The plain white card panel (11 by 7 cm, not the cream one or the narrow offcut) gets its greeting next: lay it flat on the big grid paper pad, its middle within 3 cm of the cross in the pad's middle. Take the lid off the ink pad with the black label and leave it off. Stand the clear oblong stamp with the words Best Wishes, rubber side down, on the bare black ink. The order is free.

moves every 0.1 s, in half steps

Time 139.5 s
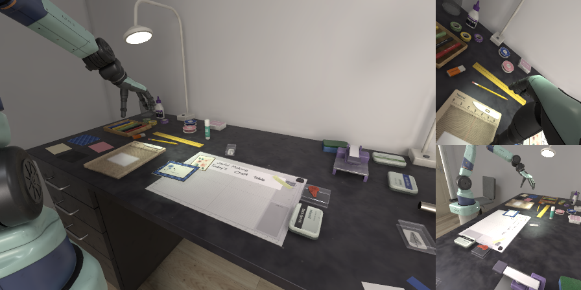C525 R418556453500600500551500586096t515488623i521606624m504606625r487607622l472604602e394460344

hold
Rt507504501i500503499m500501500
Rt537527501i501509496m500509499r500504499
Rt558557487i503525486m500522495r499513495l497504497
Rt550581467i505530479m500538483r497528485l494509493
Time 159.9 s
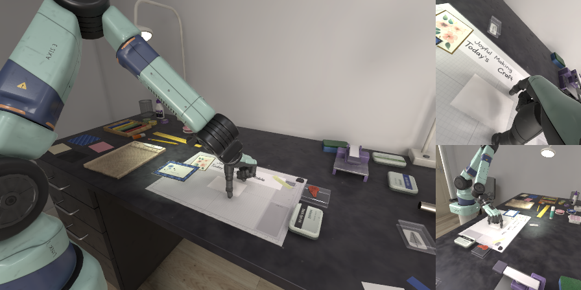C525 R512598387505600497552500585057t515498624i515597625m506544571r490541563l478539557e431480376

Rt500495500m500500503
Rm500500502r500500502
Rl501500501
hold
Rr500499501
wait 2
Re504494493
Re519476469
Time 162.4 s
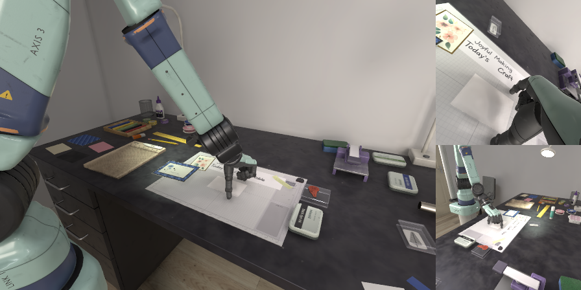C525 R512598387505600497552500585061t515495624i515598625m506544574r491540566l479539559e457465333

Re532506447
Re528508451
Re524508458
R500496500t500495499i500505499
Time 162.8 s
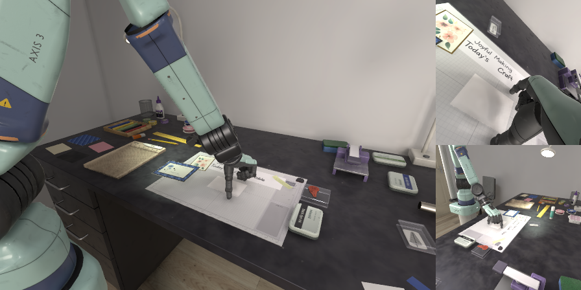C525 R512598387505600497552500585061t515495624i515598625m506544574r491540566l479539559e462466324

R501472498500502500500i500506499
R506444492498506499500e504496407
R525428475494528499500
R543430457489550499500
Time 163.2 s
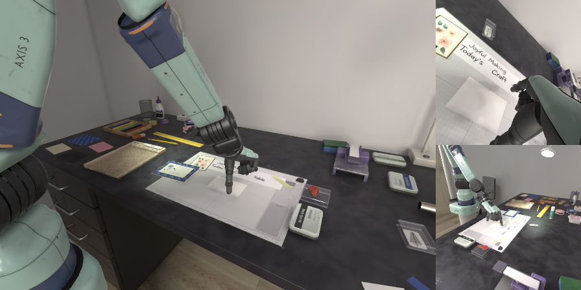C525 R513591385505600496556501583068t515490623i515604624m506544574r491540566l479539559e462465313

R556450446486568497500
R564470439486576497500
R567484438485578494500e464492573
R567492438484578496500e491504561
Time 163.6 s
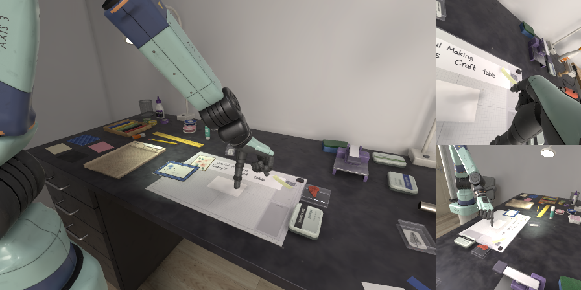C525 R523584375502599486584506553068t515490623i515604624m506544574r491540566l479539559e452461323

R566498440482578495500e510514553
R565500441482578495500e523520551
R565502441482580495500e534526547
R566502440482580495500e542532545
